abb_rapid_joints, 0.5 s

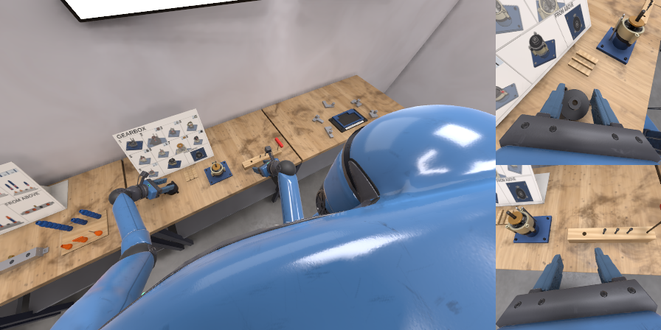R joints 24 -18 120 22 -68 145, 443 -289 136, 63 11 -77, 17 -99 0, 60. L joints 14 22 59 48 -77 89, 608 178 70, 29 -67 -68, -92 -39 0, 50. Torso joints 831. Base. Camera 91 -30 881, 45 -24 -86, -47 -88 0
T_ROB_R: MoveAbsJ [23.9,-18.0,119.8,22.4,-68.3,144.5], vmax, fine, tool0;
T_ROB_R: g_MoveTo 60.4;
T_ROB_L: MoveAbsJ [13.7,21.9,58.6,48.1,-76.6,89.2], vmax, fine, tool0;
T_ROB_L: g_MoveTo 50.4;
Set_torso [830.9];
Set_base [0.0,0.0,0.0];

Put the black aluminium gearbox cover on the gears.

T_ROB_L: MoveAbsJ [14.3,23.3,55.2,48.0,-76.4,87.4], vmax, fine, tool0;
Set_base [0.1,0.0,0.0];
